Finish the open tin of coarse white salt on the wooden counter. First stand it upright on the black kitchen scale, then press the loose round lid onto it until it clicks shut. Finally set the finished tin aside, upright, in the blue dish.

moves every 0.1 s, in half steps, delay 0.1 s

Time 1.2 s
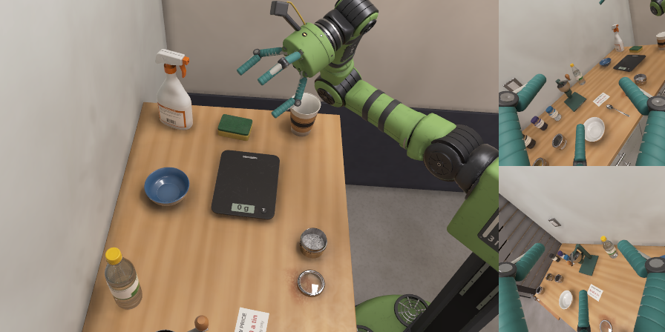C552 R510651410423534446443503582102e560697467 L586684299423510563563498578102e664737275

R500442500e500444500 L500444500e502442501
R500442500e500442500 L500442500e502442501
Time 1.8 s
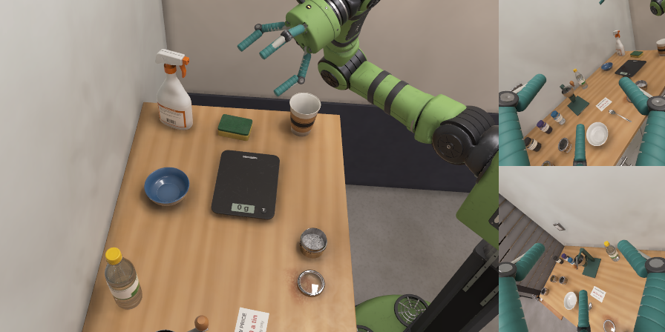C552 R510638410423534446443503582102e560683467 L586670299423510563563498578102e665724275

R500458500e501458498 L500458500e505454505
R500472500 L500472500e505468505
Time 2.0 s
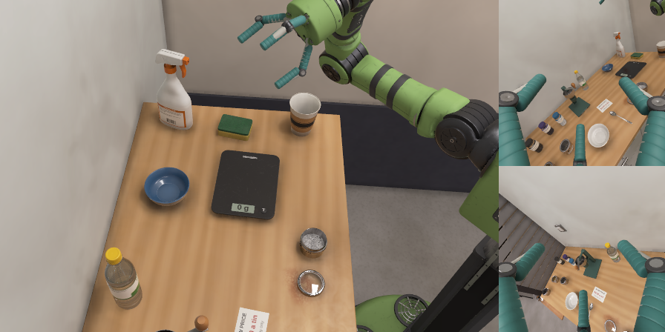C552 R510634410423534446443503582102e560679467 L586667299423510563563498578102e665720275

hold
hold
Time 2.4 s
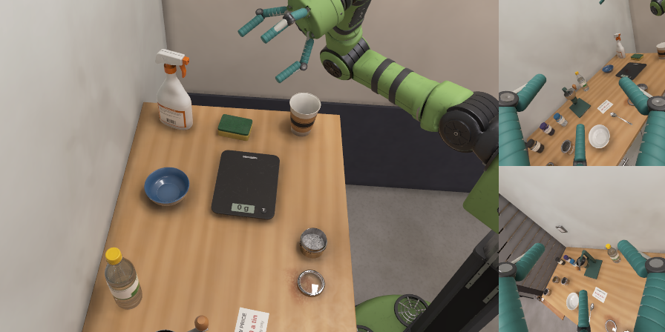C552 R510632410423534446443503582102e560678467 L586665299423510563563498578102e665718275

hold
R498504499
R493518496501498498500
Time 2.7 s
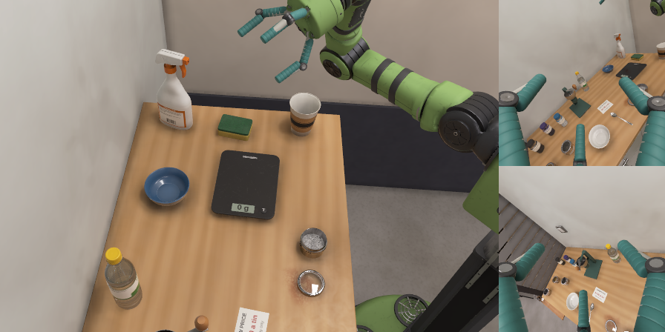C552 R510632410423534446443503582102e560678467 L586665299423510563563498578102e665718275

R484538491499496496500
R475560485500496492500
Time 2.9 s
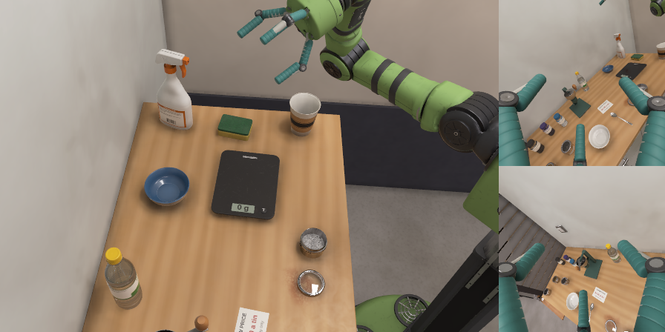C552 R509634410424534445443504582102e560679466 L586665299423510563563498578102e665718275

R468584481501494488500
R463608475500492485500e515568498
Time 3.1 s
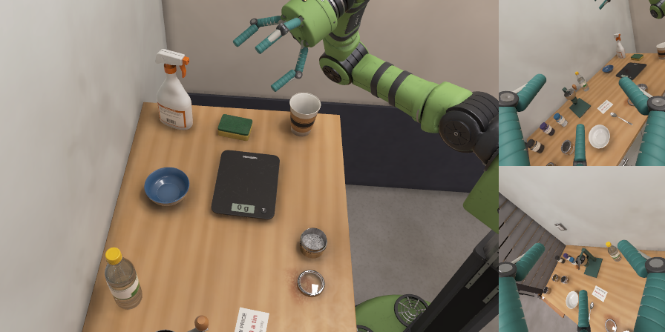C552 R507640408426537444442505581102e560683466 L586665299423510563563498578102e665718275

R464632473500490484500e522584496
R469656470499490481500e534596497
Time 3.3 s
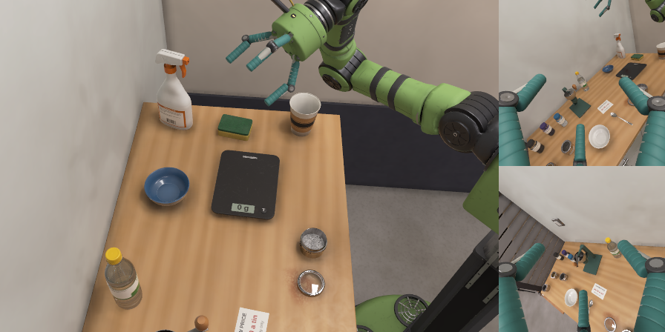C552 R504649406429540442440507580102e562689466 L586665299423510563563498578102e665718275

R477674473497490481500e549606497
R487692471498492479500e563612497
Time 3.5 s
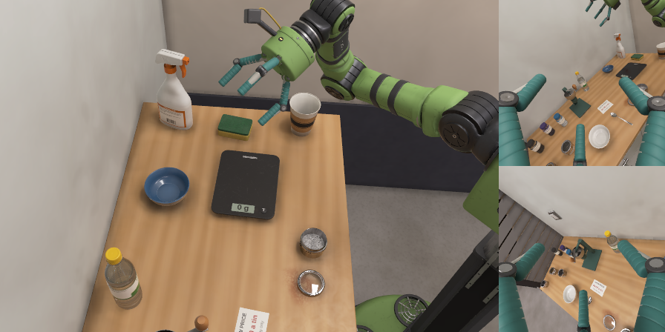C552 R501662404432543440438511578102e564697465 L586665299423510563563498578102e665718275

R501704475496492478500e580614496
R519714478494494476500e597614496
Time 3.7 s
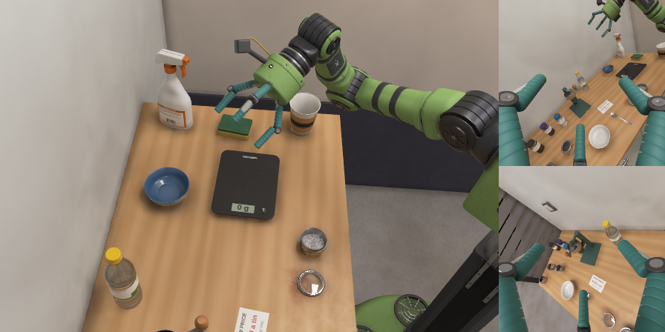C552 R501677402436546438437515576102e570706465 L586665299423510563563498578102e665718275

R538716484494494476500e616608495
R559716490492498475500e634598496
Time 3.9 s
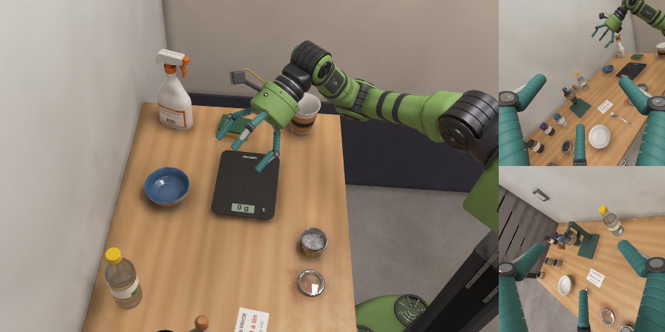C552 R502694400440549437437521575102e578715465 L585665299423510563563498578102e665718275

R576708495492500477500e649584494
R591698501492504477500e664570494
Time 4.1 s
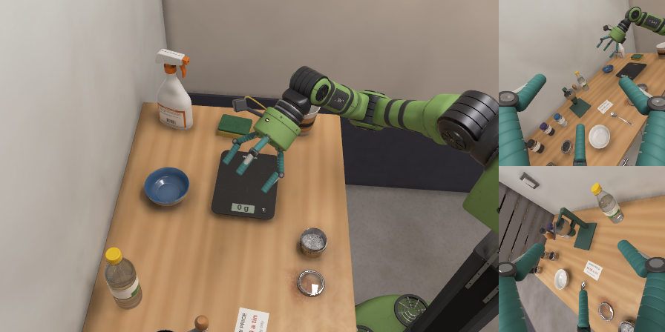C552 R507711399444552435438526574102e589722464 L585665299423510563563498578102e665718275

R604682507491508479500e671552490
R613664513493510481500e674534487
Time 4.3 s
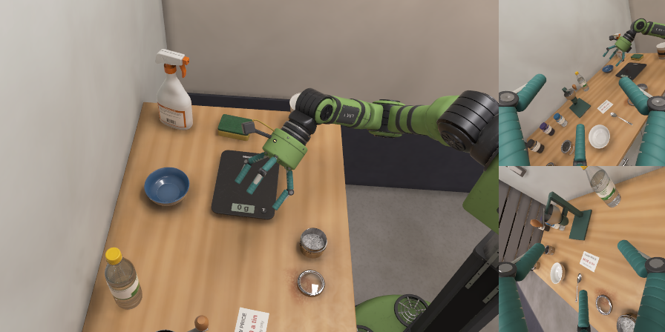C552 R515725400446553435441531575102e602727464 L586665299423510563563498578102e665718275

R618644517495514482500e676516481
R619624521496516484500e669500477
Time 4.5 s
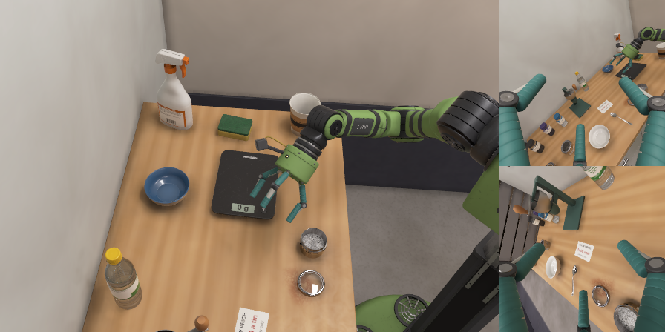C552 R524738401446555436445535576102e616729462 L586665299423510563563498578102e665718275

R616604522496518486500e661484473
R609588525497518489500e650474470
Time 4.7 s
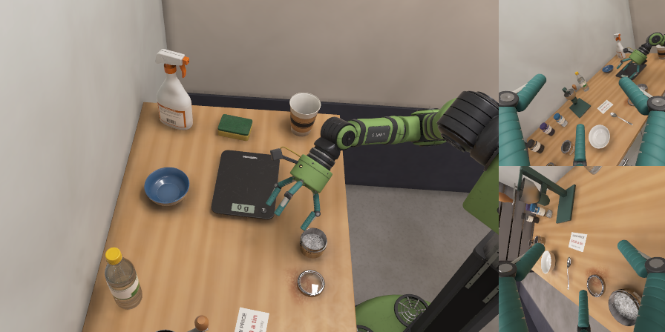C552 R533746403445556438450538578102e629729460 L586665299423510563563498578102e665718275

R601570526498518491500e636466468
R590554526500518492500e620462465
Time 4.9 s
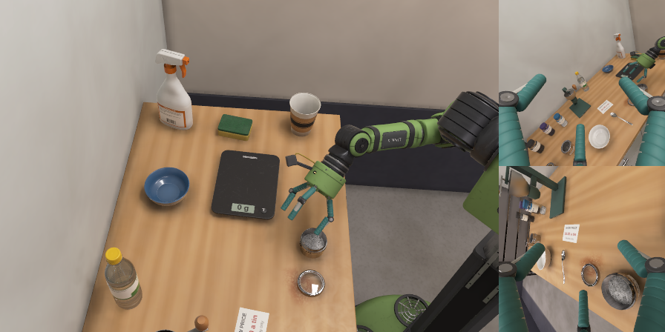C552 R541752405444557440455540580102e640726458 L586665299423510563563498578102e665718275

R580542525502518492500e603460467
R566530523502518494500e586462468
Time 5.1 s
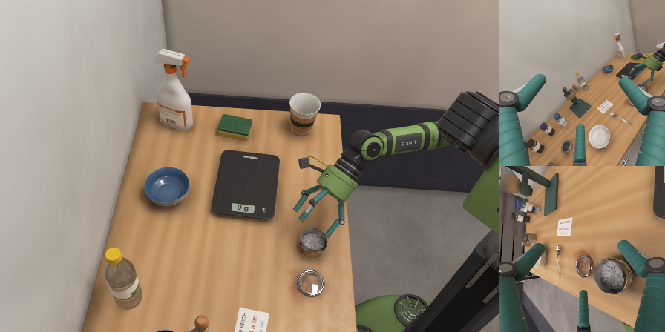C552 R548756407442558443460541582102e649723455 L586665299423510563563498578102e665718275

R555524520503514497500
R541516516502512499500
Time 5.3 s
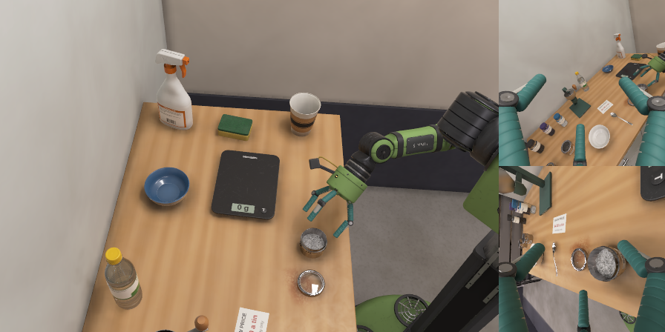C552 R552758408440559446464541584102e655720453 L586665299423510563563498578102e665718275

R528510510502508499500
R517506507
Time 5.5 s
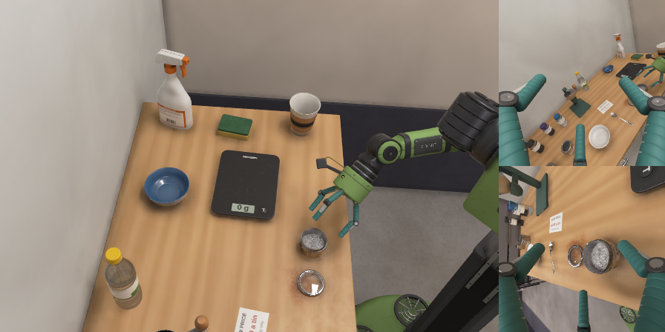C552 R555759409439560448466540585102e659719451 L586665299423510563563498578102e665718275

hold
hold
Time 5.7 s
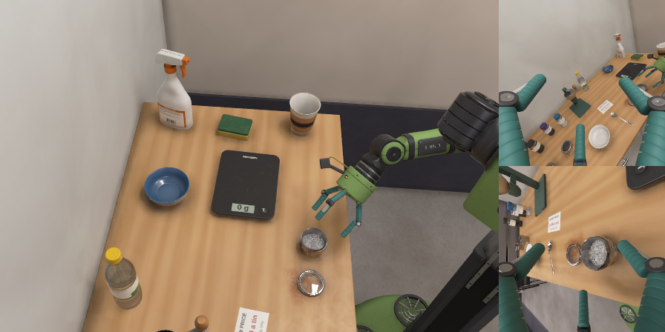C552 R556759410439560449467540586102e660718451 L586665299423510563563498578102e665718275

hold
R488516490
R477534479
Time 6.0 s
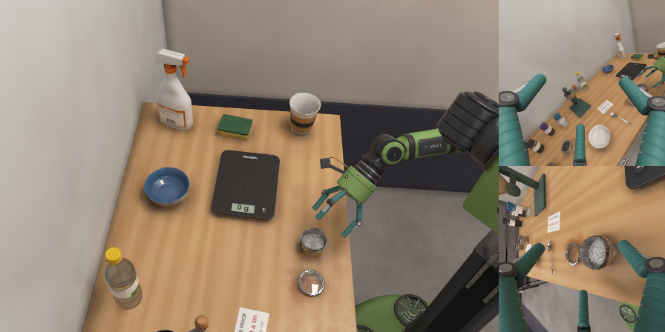C552 R556760410439560449467540586102e660718450 L586665299423510563563498578102e665718275

R462554466
R456564458
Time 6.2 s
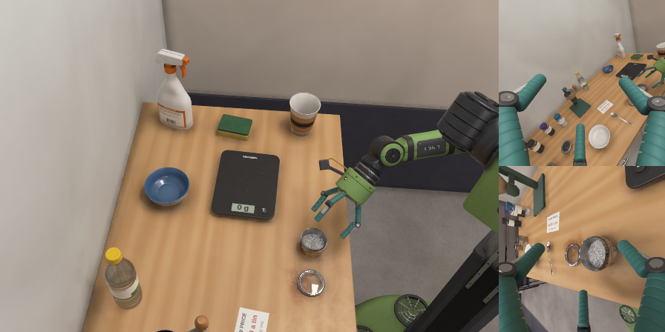C552 R554762408439560449467540586102e657722449 L586665299423510563563498578102e665718275

R457558461
R464546467
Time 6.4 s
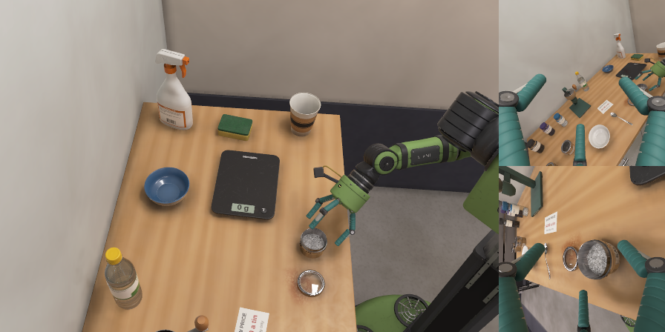C552 R551767405439560449467540586102e653727446 L586665299423510563563498578102e665718275

R477528479
hold
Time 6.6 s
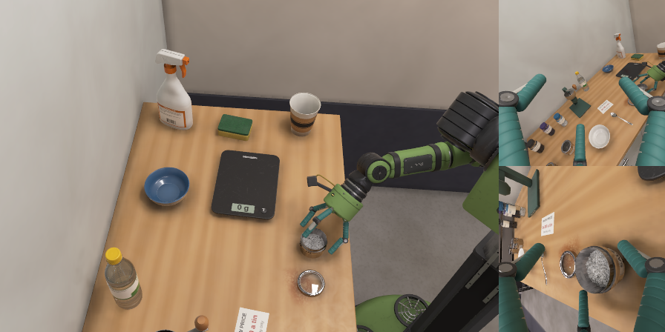C552 R548771402439560449467540586102e651729444 L585665299423510563563498578102e665718275

hold
R498502499500500500460
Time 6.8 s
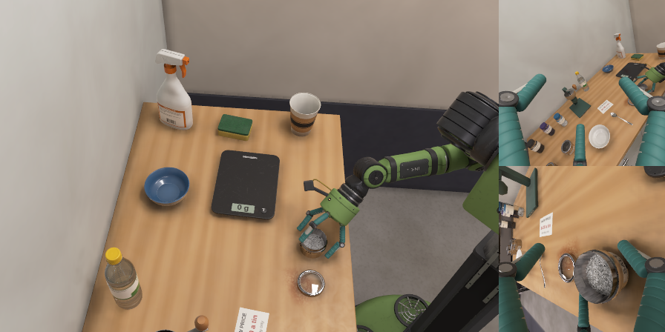C552 R547772402439560449467540586102e650730444 L586665299423510563563498578102e665718275

R500500500500500500460
R500500500500500500460 L500500500
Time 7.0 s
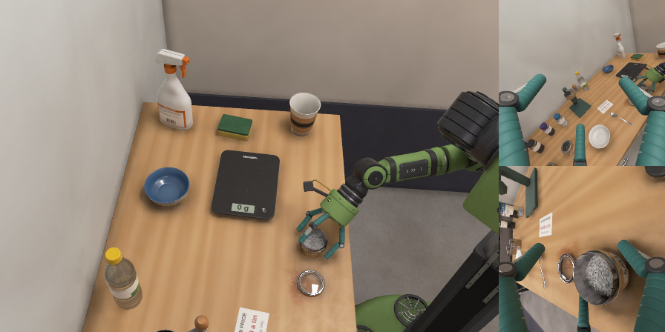C552 R547772402439560449467540586099e650730444 L586665299423510563563498578102e665718275

R500500500500500500465
hold
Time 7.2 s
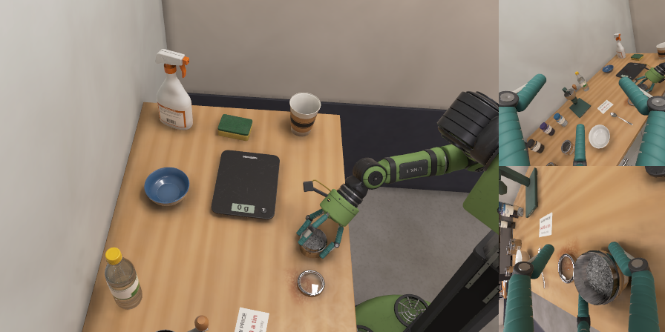C552 R547772401439560449467540586078e650730444 L586665299423510563563498578102e665718275

R500500500
hold
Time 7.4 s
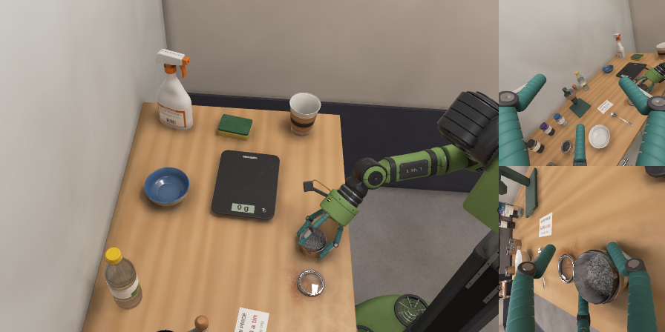C552 R547772402439560449467540586078e650730444 L586665299423510563563498578102e665718275

hold
R499478502
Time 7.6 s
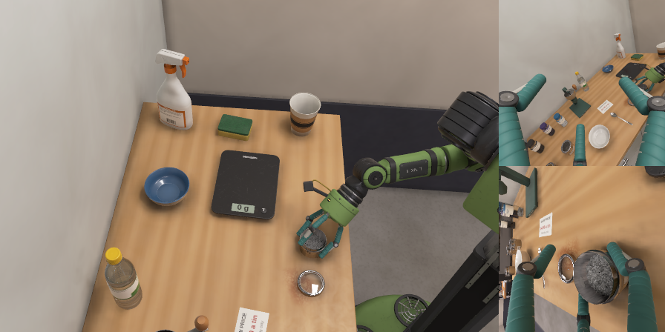C552 R547772402439560449467540586078e650730444 L586665299423510563563498578102e665718275

R494456507500502500500
R478436527500510500500
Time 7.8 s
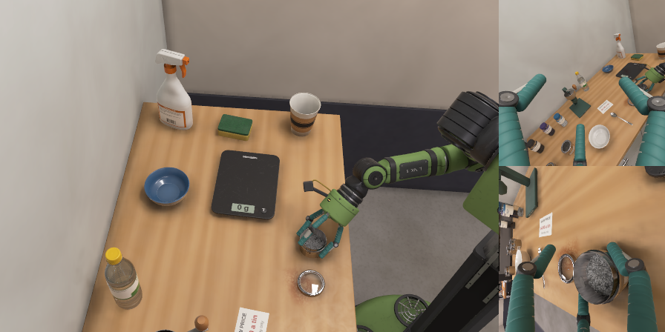C552 R547771402439560449467540586078e650730444 L586665299423510563563498578102e665718275

R459432551500518500500
R436444580500528500500
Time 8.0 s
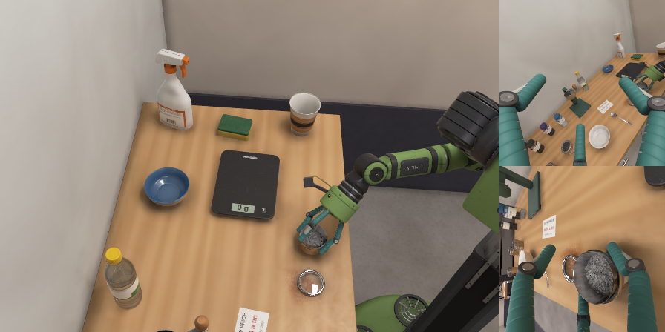C552 R545766403438560450469540586078e650730445 L586665299423510563563498578102e665718275

R419460602500536500500
R409476616500542500500
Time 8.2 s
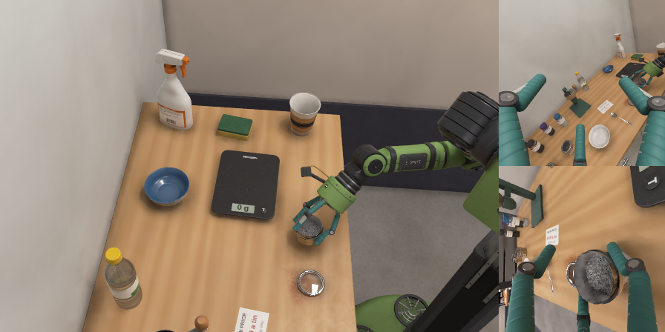C552 R541762409434560455476540588078e646732445 L586665299423510563563498578102e665718275

R406484621500544500500
R406490621500544500500
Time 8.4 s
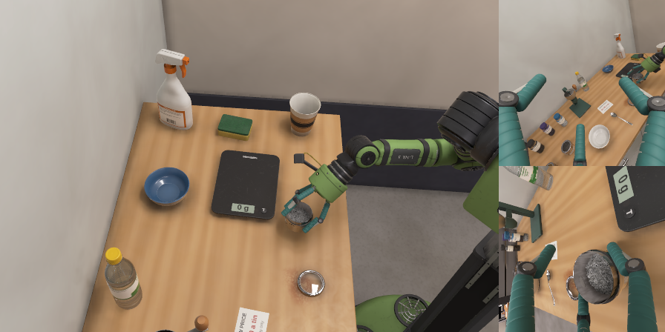C552 R533760418430560462486540590078e642734446 L586665299423510563563498578102e665718275

R405494623500544500500
R405500623502544501500
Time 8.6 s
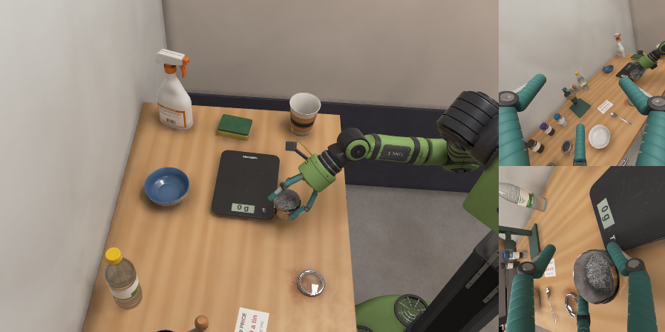C552 R526759428426560470496540591078e636736446 L586665299423510563563498578102e665718275

R405504623502546501500e417522499
R408510621502546501500e416522495
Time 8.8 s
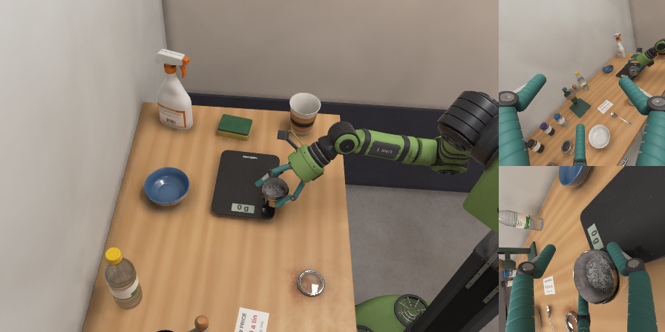C552 R519759437423560479507540591078e630738446 L586665299423510563563498578102e665718275

R414514615502544501500
R433528591500534500500
